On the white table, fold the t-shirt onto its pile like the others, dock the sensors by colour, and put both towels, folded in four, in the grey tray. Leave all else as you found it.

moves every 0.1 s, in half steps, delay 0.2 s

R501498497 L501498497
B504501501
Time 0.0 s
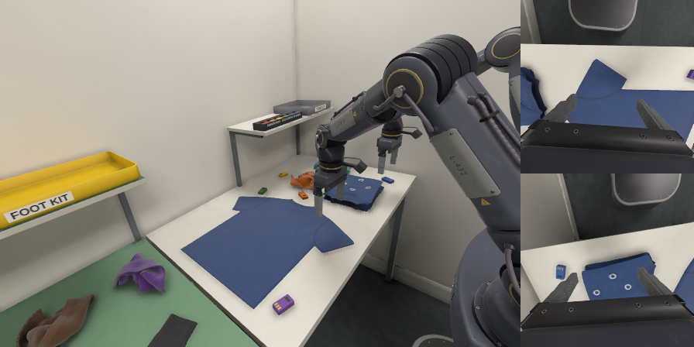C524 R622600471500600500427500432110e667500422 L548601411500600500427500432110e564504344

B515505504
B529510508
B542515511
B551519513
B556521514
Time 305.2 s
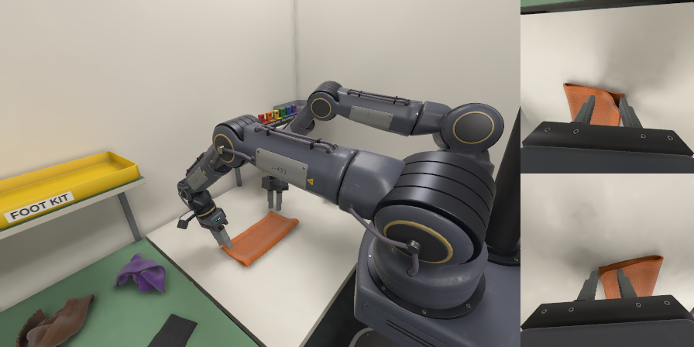C524 R505629457491595471568485428045e550522430 L461629408531595492434528570044e490528368

R499494503508500505500 L487478511510500515500
R498490505512500508500 L481468513511498519500
R498486507513500512500 L488464507509486518500
R498482507516500513500 L496464500504474516500e520448503
R500480506516500513500 L502466493500466513500
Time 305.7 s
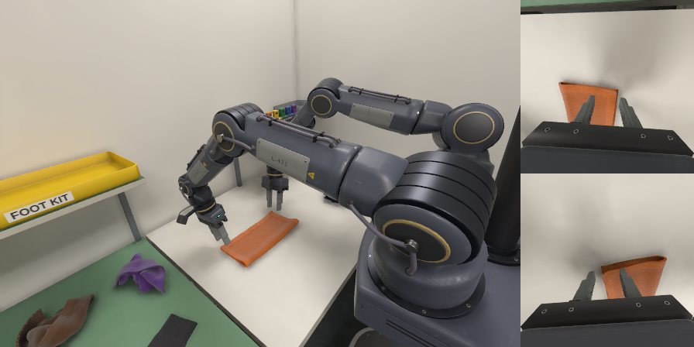C524 R504628458487597477568492427045e550517428 L458624410521598499431516570044e492518367

R502478506513500512504 L505466490500464511500
R509476507504500511500 L508468486499462509500
R517472506495502508508e522478518 L507472485500462511500
R531468508489502506500e528476524 L510478486500462511500
R540464511488502507504e535474530 L510482486500464511500
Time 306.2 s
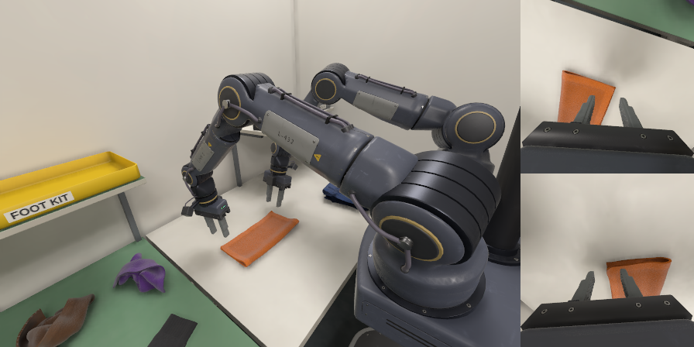C524 R505623460476596486568506427053e554508429 L458616408510599504411507546044e498505367

R550464513486502507500e540472534 L508486486498464507500
R552466513486502507504e543474535 L508492486498464505500
R550468513488502507500 L508496488497462503500
R548472514488502509504 L510500488498462501497
R545476513487500511500 L511500489498462501500
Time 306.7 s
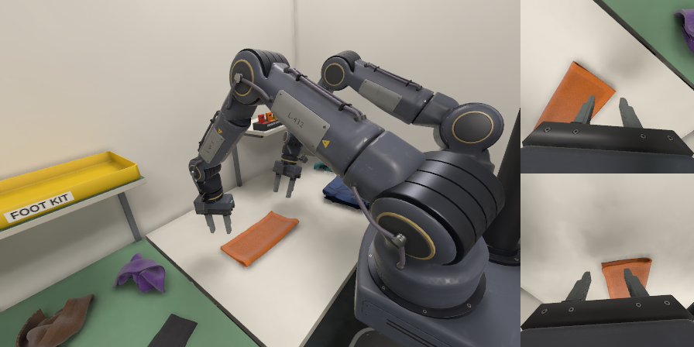C524 R516614464470592475566501425061e565500437 L460613405501600505401501514044e504498368

R544478514487498511504 L511500489497462499500
R544478514488498513500 L511500489497464499500
R544480514488498513504 L510502488499464498500
R546480515486498514500 L510502488498462501500
R548482514486498514504 L509502490498460501500
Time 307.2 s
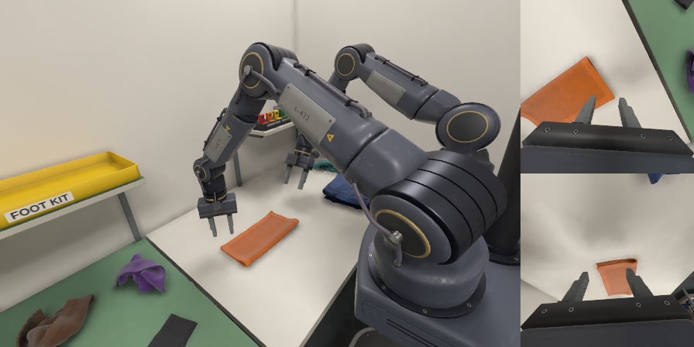C524 R527608468461585465567500426073e578497446 L463613402500600503402501480041e508497371

R546482515489498515500e538508528 L509502490497462499500e517506517
R546484515489498515500e536512527 L508504488499462498500e516508515
R544486514488498513500 L510506488498462501500e514508514
R539490513489498511504 L511508489498462501500e511508513
R527492509492498507500 L509508490497466499500e509510514
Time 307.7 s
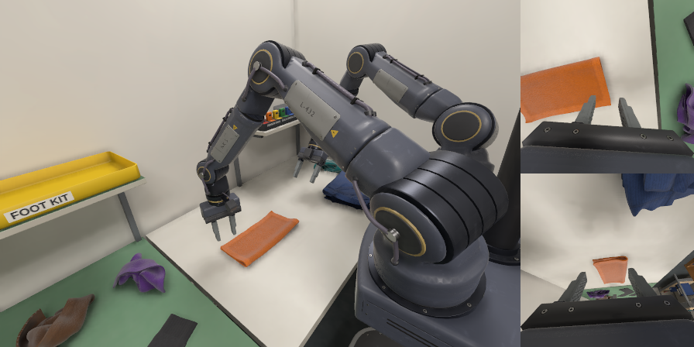C524 R539604472452575455568500427077e588499454 L465614400500600501415501447041e512498374

R517496504 L507508491499470498500
R508498499499500503500 L504506494500478500500
L503504497500488500500
L503502497
L500500496500498500500
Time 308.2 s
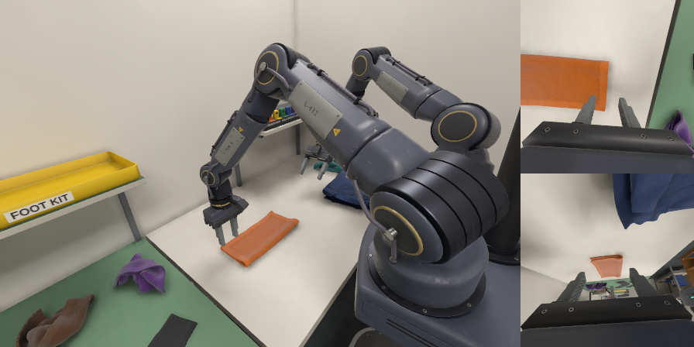C524 R544603474449571451569500428081e592500456 L467616398500600500431500427041e514499376

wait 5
R499498498
hold
hold
R499498498
hold
L502498499500500500497
L502502499
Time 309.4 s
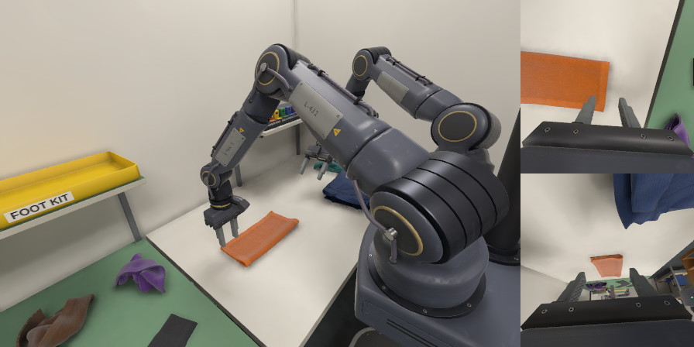C524 R544603474449571451569500427081e592500456 L467617398500600500432500426041e514499376

L503508501502500499500
L503516501505502496500
L503522503507502495500
L504528505506502493500
L505532507506502493496
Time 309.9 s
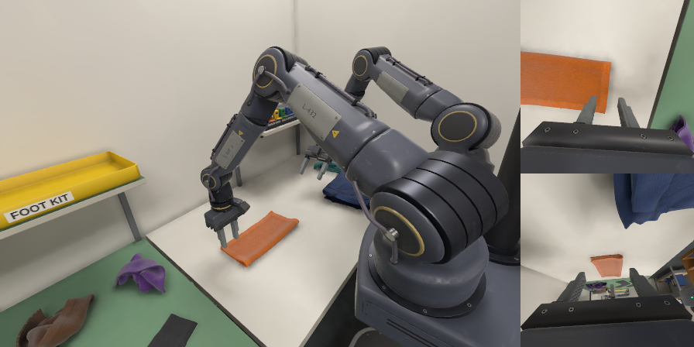C524 R544603474449571451569500427081e592500456 L467620399502600502432503427038e512501376

L505534502506502493500
L505532502507502495500
L503532501507500495500
L503532501507500495500
L502530499
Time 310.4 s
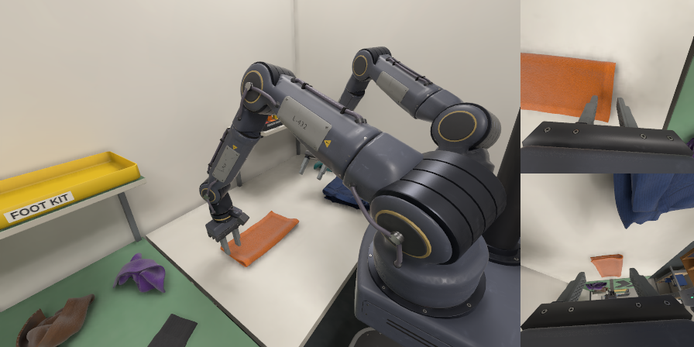C524 R544603474449571451569500427081e592500456 L468628400508599507431511428034e505507374

L502526499
L502518499
L501512497
L499504498
hold
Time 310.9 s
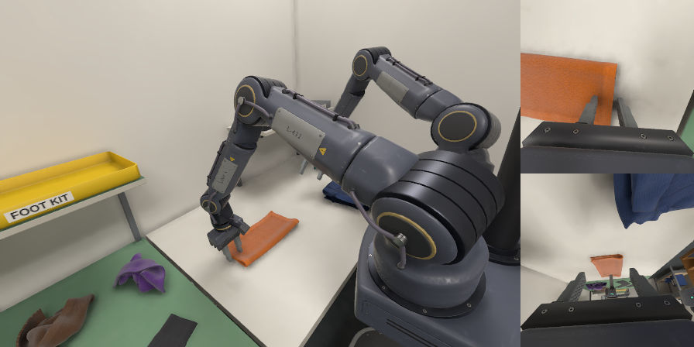C524 R544603474449571451569500427081e592500456 L468634401509599509431513428035e502511374

hold
L502502499503500497497
L502504499504500494493
L503504501504500494500
L504504500505500496489
L506504504505500496500
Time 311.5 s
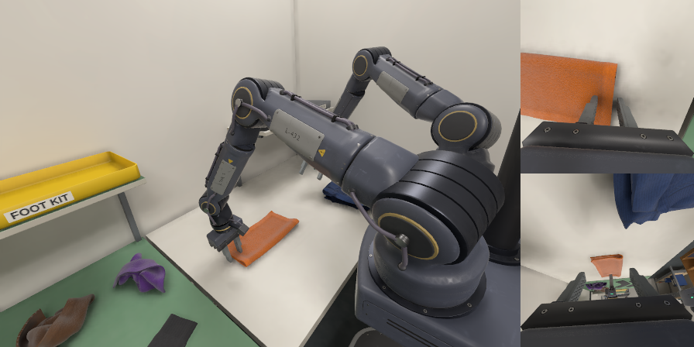C524 R544603474449571451569500427081e592500456 L469634401511599511432516429034e500511372

L508504504505500496492
L508504504505502496500
L506502500504500494497
L507502502504500494500
L507504502503500497493
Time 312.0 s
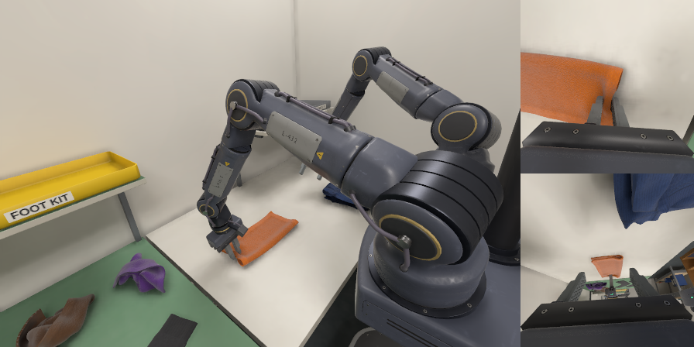C524 R544603474449571451569500427081e592501456 L469634402514598515432521430014e497512370

L504502500502500499493
L504502499502500499495
L504504499501500497495
L503504497499500498495
L503504497500500500495
